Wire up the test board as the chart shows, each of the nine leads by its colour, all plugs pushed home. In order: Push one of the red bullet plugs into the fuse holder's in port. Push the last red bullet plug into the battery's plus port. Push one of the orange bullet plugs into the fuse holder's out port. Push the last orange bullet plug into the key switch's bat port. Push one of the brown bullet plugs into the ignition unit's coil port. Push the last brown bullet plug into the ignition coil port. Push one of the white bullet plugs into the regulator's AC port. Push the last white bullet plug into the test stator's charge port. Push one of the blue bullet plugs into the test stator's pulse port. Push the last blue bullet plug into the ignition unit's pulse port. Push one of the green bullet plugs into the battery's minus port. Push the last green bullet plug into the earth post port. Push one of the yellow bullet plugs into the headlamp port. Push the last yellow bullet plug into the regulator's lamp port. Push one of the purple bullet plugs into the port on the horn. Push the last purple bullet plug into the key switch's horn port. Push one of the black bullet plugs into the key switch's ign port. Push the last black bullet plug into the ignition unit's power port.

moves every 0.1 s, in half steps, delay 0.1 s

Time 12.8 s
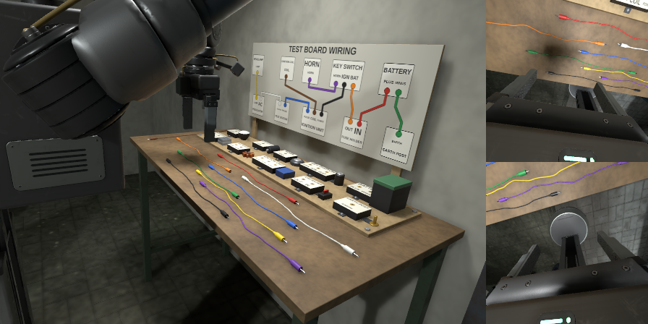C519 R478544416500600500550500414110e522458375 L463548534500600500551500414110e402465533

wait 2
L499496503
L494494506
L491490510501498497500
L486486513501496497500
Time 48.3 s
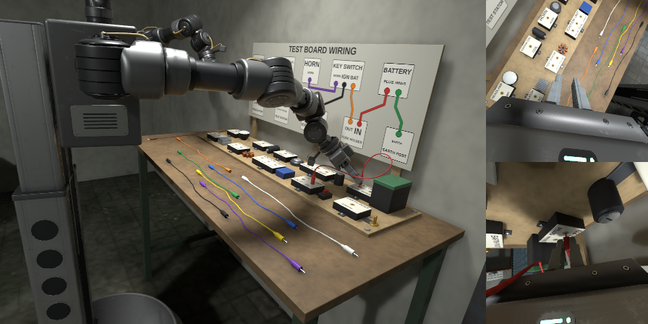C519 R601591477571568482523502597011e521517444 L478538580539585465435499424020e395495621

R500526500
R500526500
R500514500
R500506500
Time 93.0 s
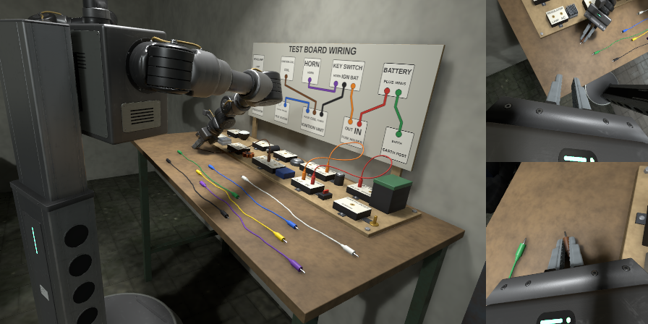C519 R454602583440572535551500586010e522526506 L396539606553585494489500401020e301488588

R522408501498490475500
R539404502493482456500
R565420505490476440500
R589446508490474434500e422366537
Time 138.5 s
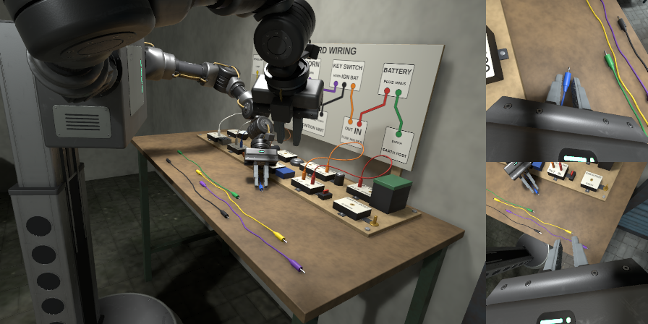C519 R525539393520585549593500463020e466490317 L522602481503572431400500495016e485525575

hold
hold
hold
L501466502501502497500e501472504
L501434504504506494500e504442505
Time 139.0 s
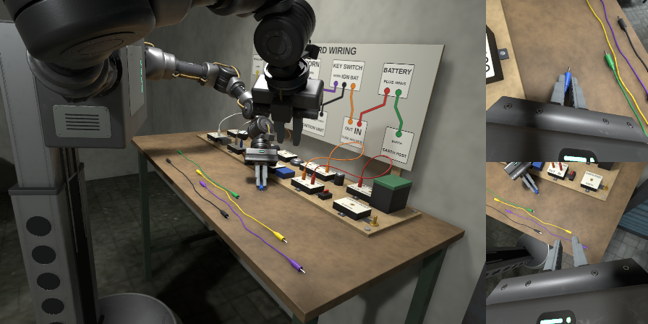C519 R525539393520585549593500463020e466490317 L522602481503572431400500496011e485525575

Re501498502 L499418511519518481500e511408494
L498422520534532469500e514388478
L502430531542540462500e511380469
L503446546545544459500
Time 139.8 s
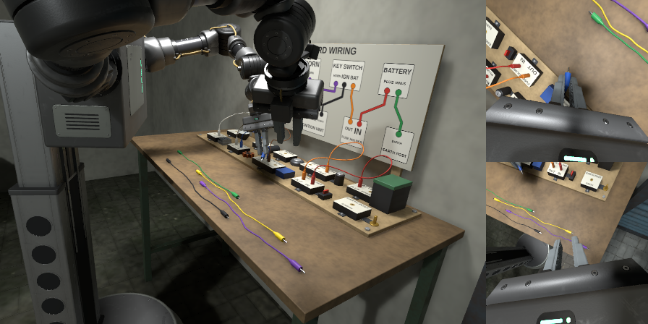C519 R525539393520585549593500463020e466490317 L523578496517593468419532550010e486488569

L505492570545542457500e488452489
L505492570545542459500e490460489
L507492571543542460500
L509494571543542460500e493504517
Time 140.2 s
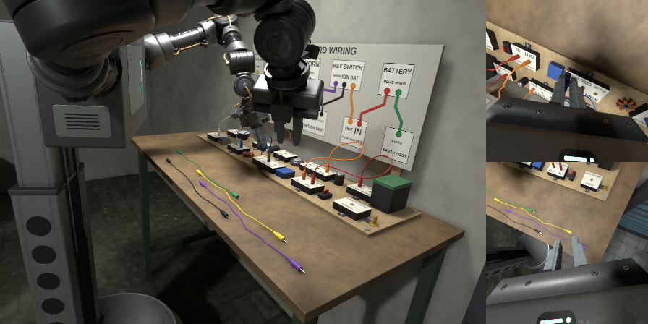C519 R525539393520585549593500463020e466490317 L523577510537592488446532578010e484478567

L512494572543542458500e493522530
L510496573543540458500e491542548
L506504578540538461500e480554566
L501516576533532468500e465578590
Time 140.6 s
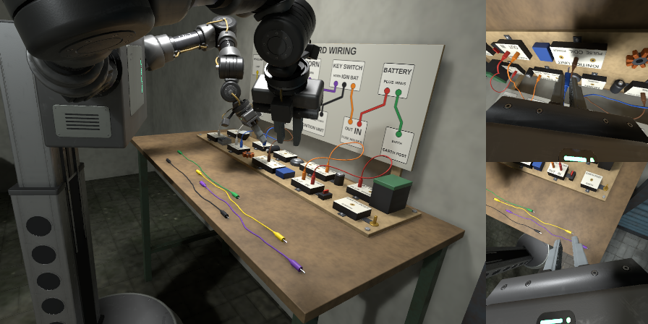C519 R525539393520585550593500463020e465490317 L525575527563577501484511598010e481482574

L497532558519518481500e465590584
L497546535508506493500e473582558
L498540513
L500524500
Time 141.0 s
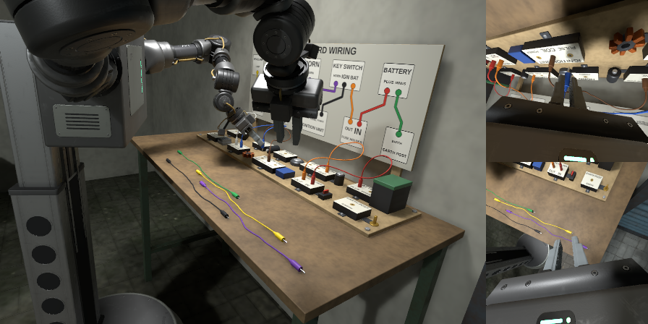C519 R525539393520585549593500463020e465490317 L525583537572570503497500600011e475498589

L499514498
L500508500
hold
hold
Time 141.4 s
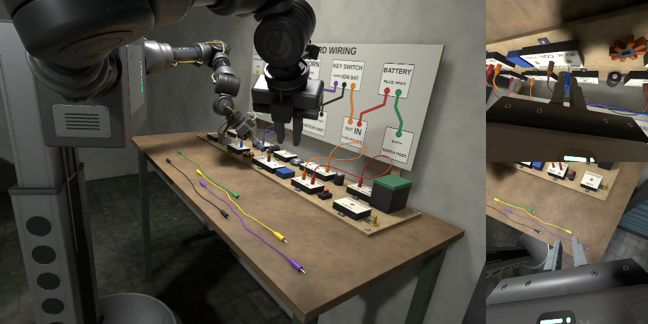C519 R525539392520585550593500463020e465490317 L525585537572569503497500600010e474502591

hold
hold
hold
hold
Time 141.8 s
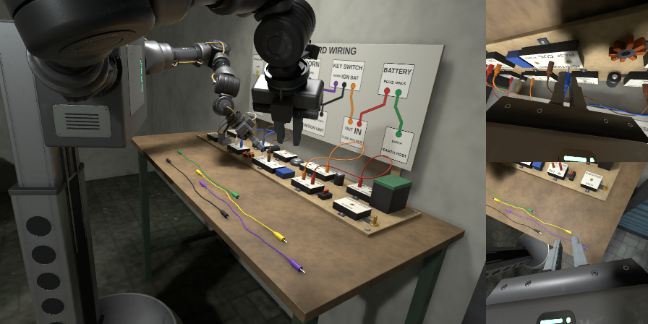C519 R525539393520585549593500463020e466490317 L525585537572570503497500600010e474502591

hold
hold
hold
hold
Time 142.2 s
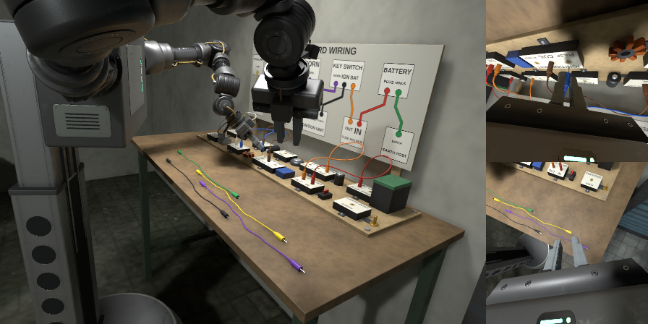C519 R525539393520585549593500463020e466490317 L525585537572570503497500600010e474502591

L501504497499500498500
L502508495499500496500
L502510495
L501508497
L500512500
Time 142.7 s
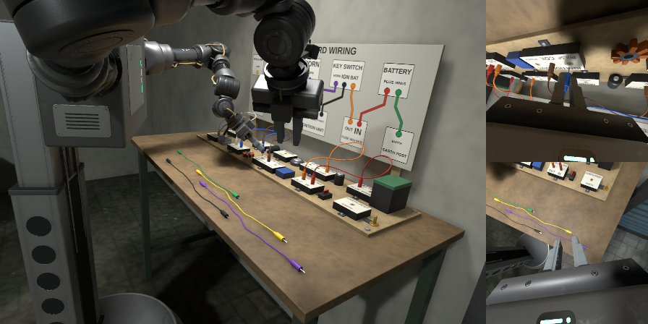C519 R525539393520585549593500463020e466490317 L525587536573569502496500600010e474504591

L498516501
L498520501
L498524501
L499528498
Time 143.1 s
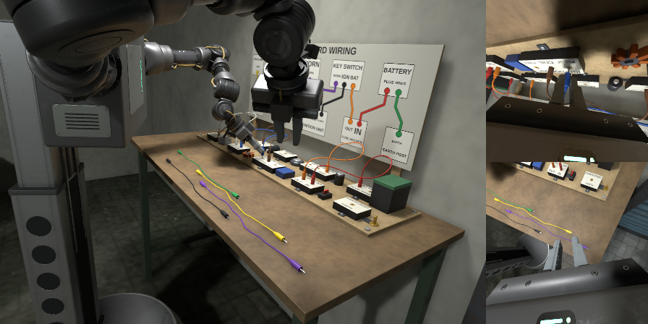C519 R524539393520585549593500463020e466490317 L525589537574568503496500600010e474508592

L499524498
L499526498
hold
L499514498
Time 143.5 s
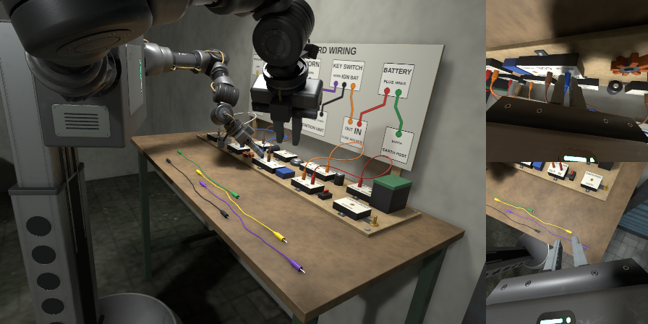C519 R524539393520585550593500463020e466490317 L525592537575567503496500600011e473512593

L499508498
L499506498
hold
hold
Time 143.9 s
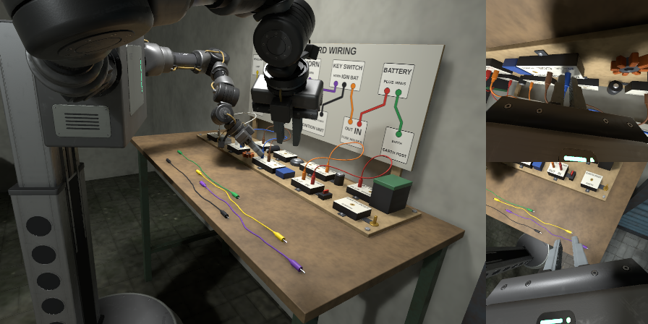C519 R525539393520585549593500463020e466490317 L525592537574567503496500600011e473511593

L499502498
L499500498
hold
hold
hold
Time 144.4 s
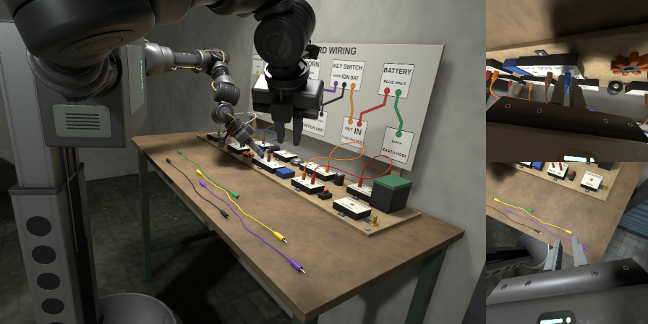C519 R525539393520585549593500463020e465490317 L526592537573568503496500600011e473510593

L499500498498500501510
hold
hold
hold
L489490499
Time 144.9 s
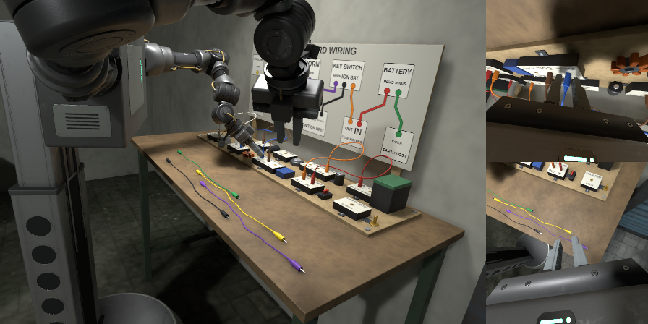C519 R525539393520585549593500463020e465490317 L525592536573568502496501600021e473511593

L471472501
L460448499e519430470
L455420498e527390449
L464416500
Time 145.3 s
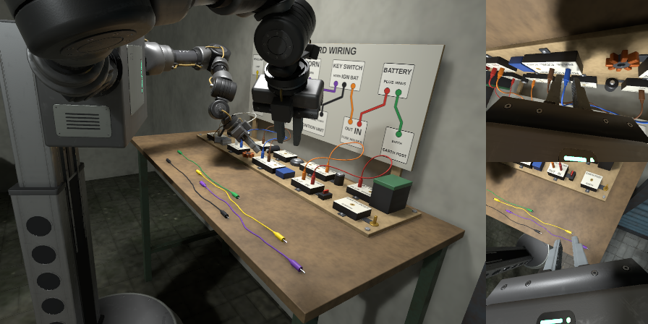C519 R525539393520585549593500463020e465490317 L522588536573568502497501600021e475504591

L480440503
L491460503
L493468504
L495468504
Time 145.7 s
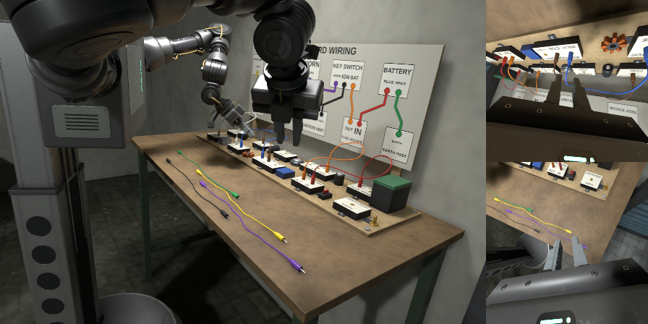C519 R525539392520585550593500463020e465490317 L515574536573568502497501600021e477486583

L491472492501502502500e492418458
L492468494e482366422
L497470503502498499500e479386433
L501480504e486448471
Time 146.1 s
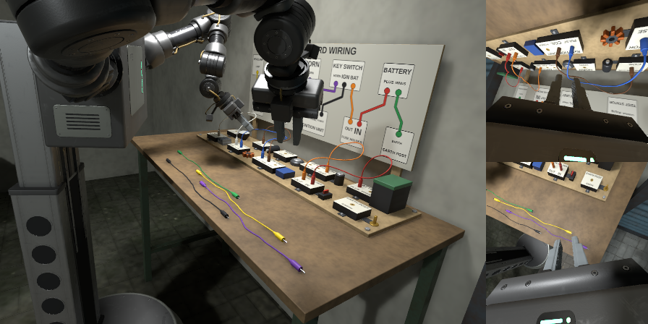C519 R525539393520585549593500463020e466490317 L513567536573569501497501600021e475469574

Le494488496
hold
hold
hold
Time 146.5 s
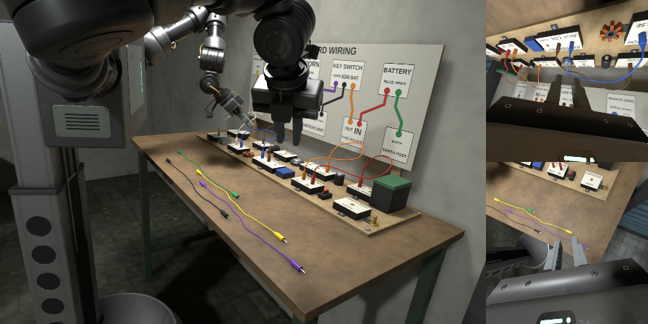C519 R525539393520585549593500463020e465490317 L514564536573568502496501600021e473462570

hold
hold
hold
hold
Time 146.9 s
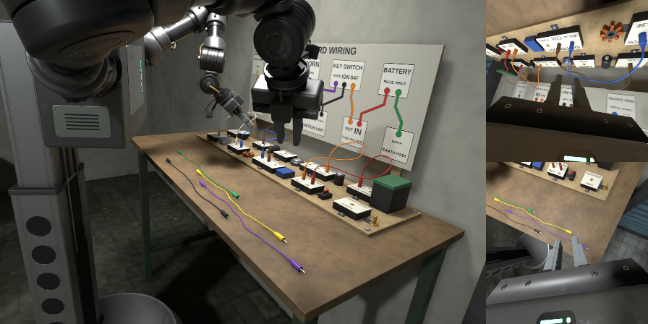C519 R525539392520585550593500463020e466490317 L514564536573568502496501600021e473462570

hold
hold
hold
B499500506
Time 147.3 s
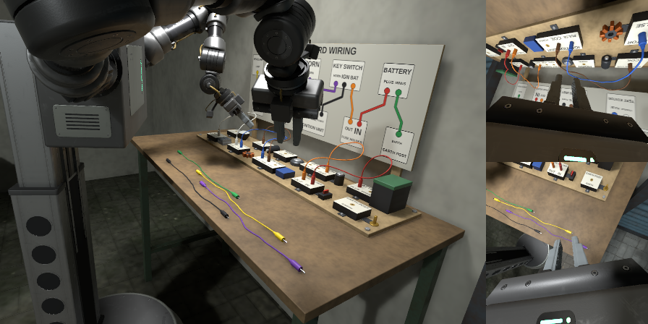C519 R525539393520585549593500463020e466490317 L514564536573568502496501600021e473462570

L500500500 B498500517
B496500530
R499498504 B495500542
R499498504 L498500505 B494500553
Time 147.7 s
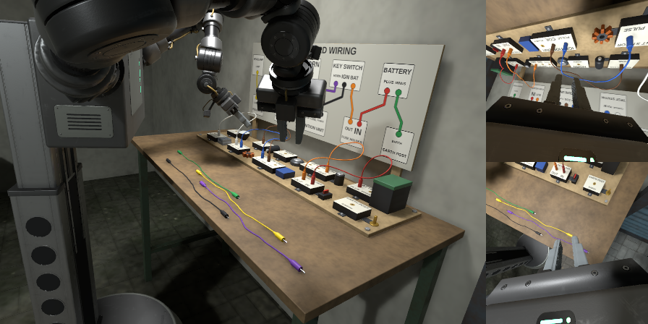C519 R527539398517585550594500467020e471490320 L509564541573568506492500600021e467462573

B493500561
B491499568
R499500503 B491499573
B491499575
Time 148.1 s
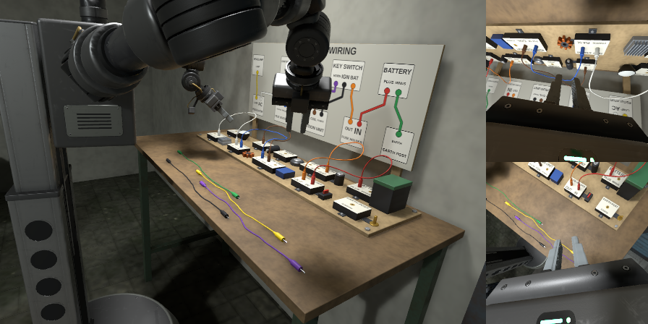C519 R533539423508585553599500485020e493490335 L490564560570568519474501596021e442462584

R500500500500498500500 B490499576
R500500500 B490499575
L498500501 B491499573
B492499566
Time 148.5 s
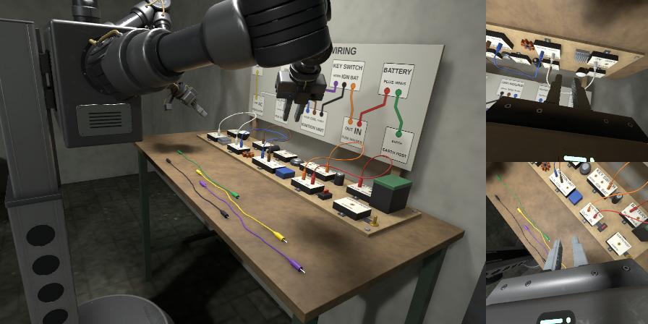C519 R534539454495585553600501509020e515489360 L460564578564568534452501588021e409462590

B493500559
B494500551
R501500497 L503498497 B495500541
B496500530
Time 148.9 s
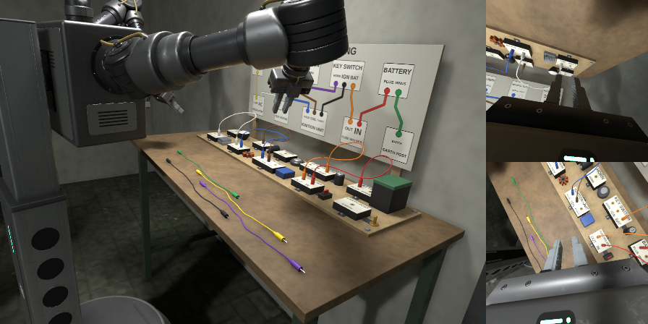C519 R529539479486585551596500527020e528489383 L434564587557568545437501578021e381463590

R501500497 B498500517
R501500496500502500500 L501500497
hold
hold
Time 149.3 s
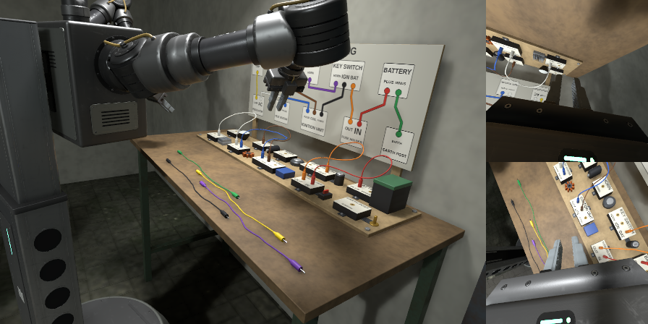C519 R527539486483585550595500532020e531490390 L426564588554568549433501574021e374462588

hold
hold
R477508520 L488490508489488498500
R455518541 L481478513477474493500e446476502
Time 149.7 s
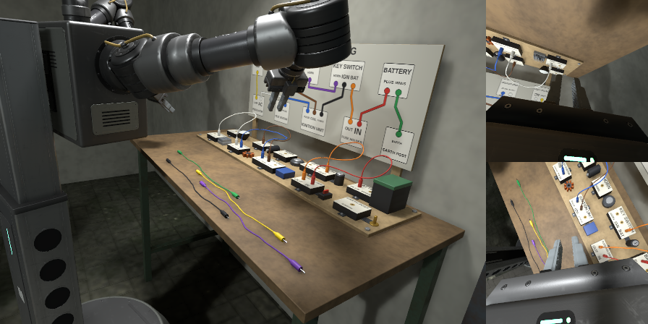C519 R527539486483585550595500531020e531490390 L426564588554568549433501574021e374462588

R433526563503496501500 L484474522465460491500e422488514
R419528578505494502500 L489476531456452490500e411510524
R413532587507492502500 L492476532452448489500e408526529
R415534590507492502500 L489476529451448487500e412536528
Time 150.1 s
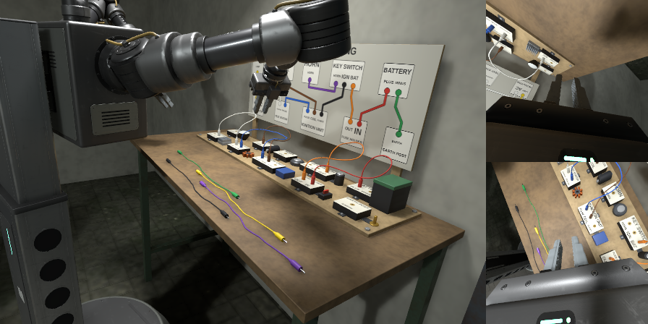C519 R515544497481584551594501533020e534487400 L424559592546576545417520551021e359460590

R414534589508492504500 L483478525451446487500e419548528
R411534587508494504500 L479476520454446488500e429544522
R409534586508494504500 L473476513452446489500e436526509
R408534582507492502500 L468476507452448489500
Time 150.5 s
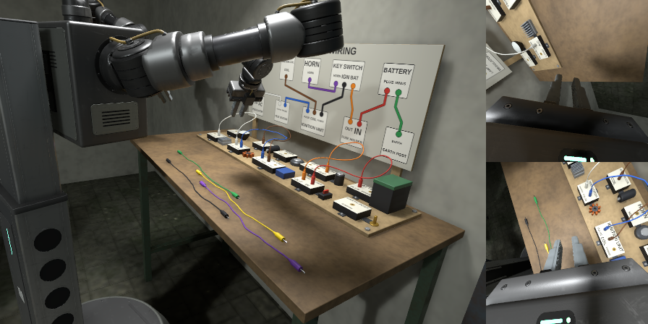C519 R499550514477582553593501538020e537486422 L421555597540585534408538512021e342469596

R404534579507492502500 L463476496451446487500
R404532577508492504500e480518621 L458476489454448488500
R402534578508492504500e475522618 L461476490452446489500
R404534577507492502500e468530617 L465476495452448489500
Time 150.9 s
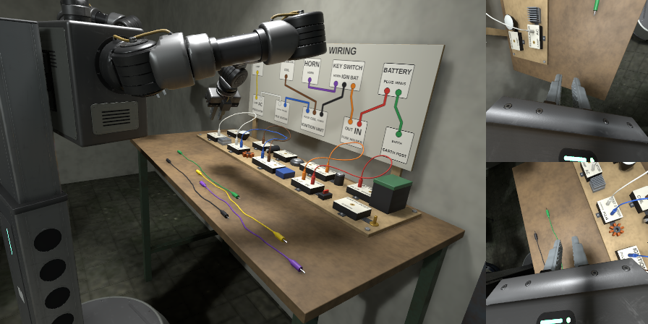C519 R476559533472578556590501544020e535489448 L413549597538591516420541456021e327472595

R404534579507492502500e459532615 L470478500451448487500
R407536580508492504500e453538609 L472478505451446487500
R413546580508494504500e451550599 L474478509452448489500
R421560573507494502500e453566586 L476476510456452490500
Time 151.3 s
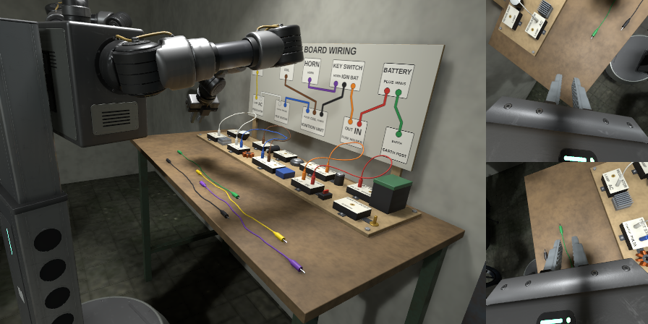C519 R456566549467575557587501549020e526495472 L406544597543590499449524418021e314478593

R437576557507494502500e458576569 L476474510463460491500
R455584541 L476476510472470493500
R475576525 L485486505486484496500
R486560513502500499500 L496494501496494499500
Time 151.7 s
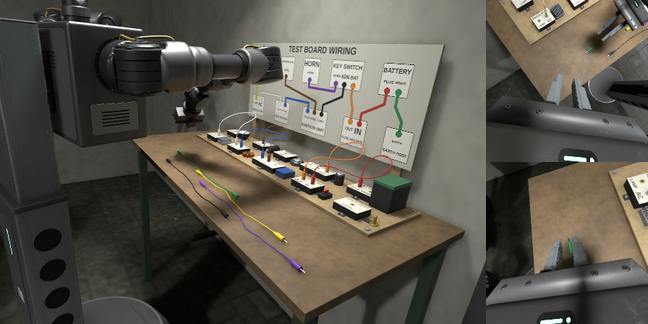C519 R443579560464573558585501552020e517510487 L401540599551586490474504403021e304485591

R496542506
R503526501
R502514499
hold
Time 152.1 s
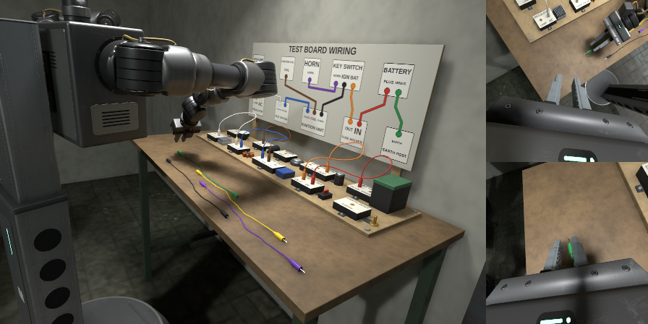C519 R440590563464572559585500552020e515519489 L400539600552585489479500402021e303485590

R500502500
hold
hold
hold
R501520497
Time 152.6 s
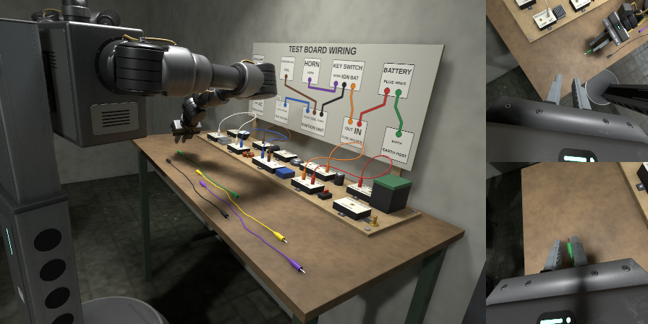C519 R440591563464572559585500552020e515519489 L400539600552585489479500402021e303485590

R501538496
R501544496e499532496
R499536498e499528496 L500498500
R500528500e497520499
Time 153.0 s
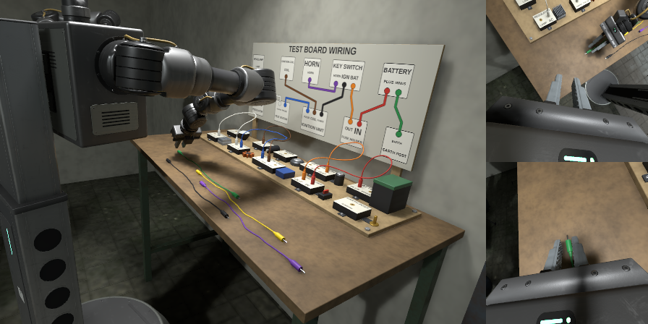C519 R440598562464572559585500552020e514524489 L400539600552585489479500402021e303485590

R500522500e497516499
R500512500e499510498
R499506498e501506497
Re500502500
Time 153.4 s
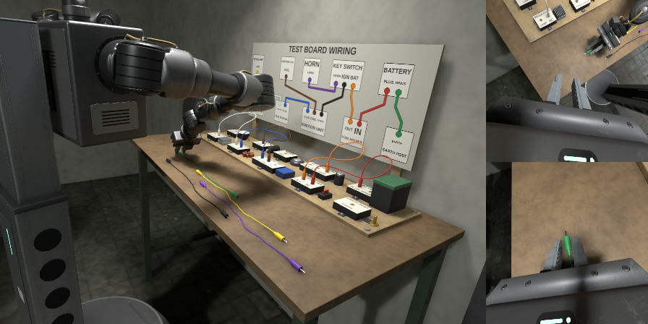C519 R440602563464572559585500552020e514528488 L400539600552585489479500402021e303485590

hold
hold
hold
R500500500500498500480
hold
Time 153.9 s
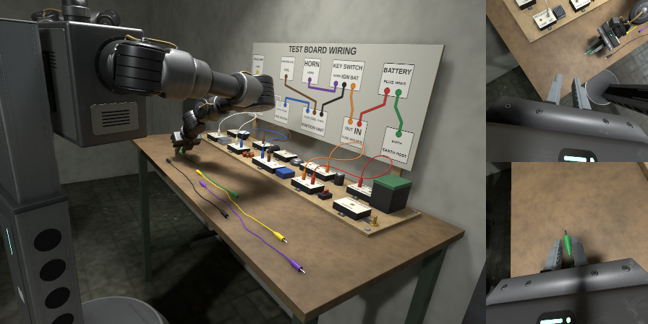C519 R440603562464572559585500552020e514528488 L400539600552585489479500402021e303485590

hold
hold
hold
hold
R500468500
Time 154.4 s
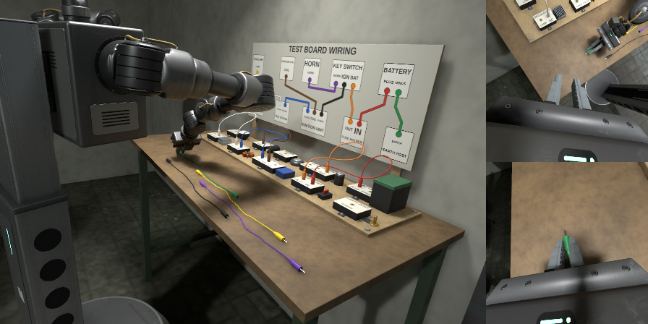C519 R440603562463572559585500553011e514528488 L400539600552585489479500402021e303485590

R504434499
R520406489498496494500e518408496
R540400474496492489500e522386484 L499500498
R572420456491486480500
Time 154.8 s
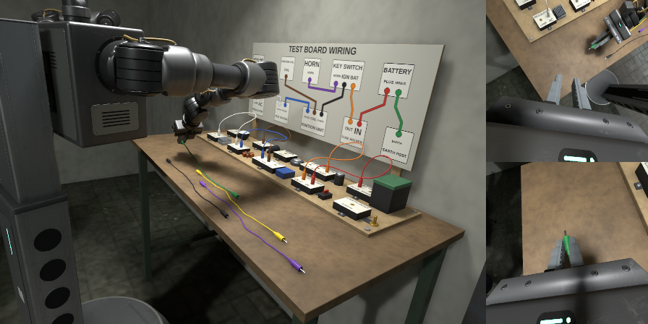C519 R443588561464573558584498554011e516518488 L400539600552585489479500402021e303485590

R598452441488482472500
R613478434487480468500
R618490432486478467500e528432440
R620496430484478465500
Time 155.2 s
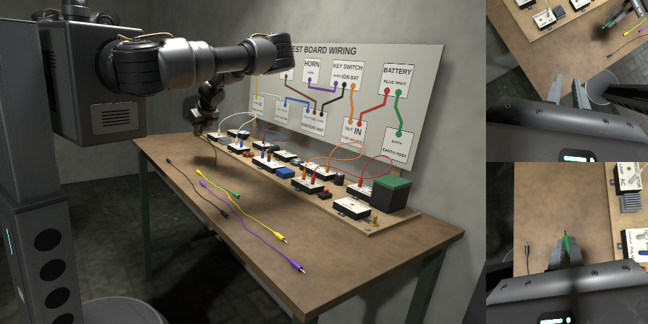C519 R463579549473583548575486565011e523499478 L400539599552585489479500402021e303485590

R622498429483476463500
R621498427485476463500
R621498427485478463500e514456447
R623498426486478465500e510458448
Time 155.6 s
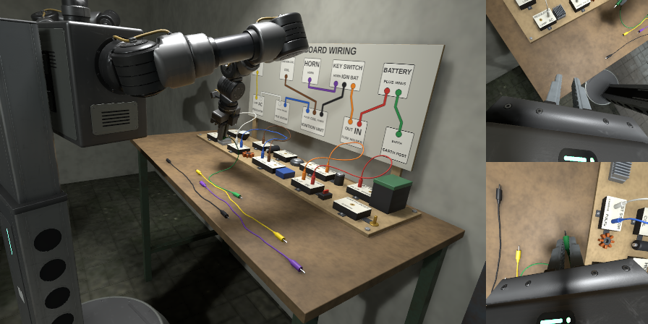C519 R488578535489592537558476578011e528489465 L400539600552585489479500402021e303485590

R622498429484478465500
R622498429486478465500
R622498429485478463500
R620498430485478463500e515502446
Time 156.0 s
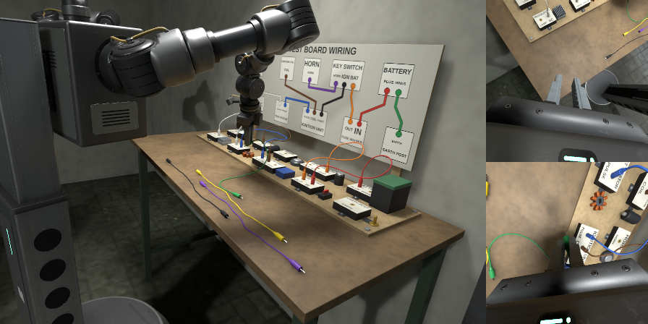C519 R514577520508596527538472588011e531482454 L400539600552585489479500402021e303485590

R620496430486478465500e520518440
R622496429486476465500e520524436
R622496429486478465500e517520437
R620498430485478463500e516528435
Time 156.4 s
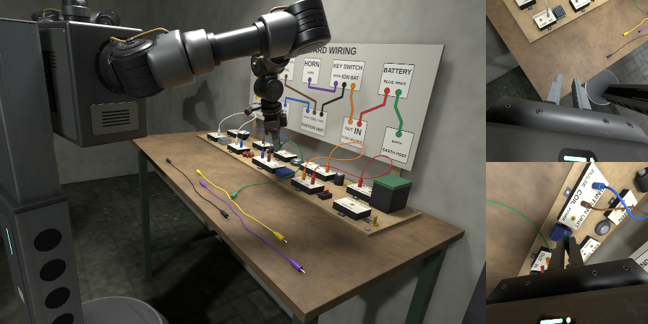C519 R539576506528594521515474595011e535484441 L400539599552585489479500402021e303485590

R620498430485478463500
R620498430486478465500
R620498430488478464500e509540421
R619498428488478464500e506548413
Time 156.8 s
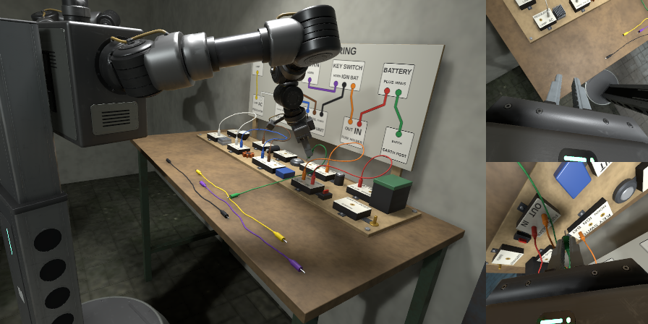C519 R564576492548586518494483598011e538489427 L400539600552585489479500402021e303485590

R619498428488478464500e501552411
R618496430488480466500
R618498430490482470500
R609508435493488479500
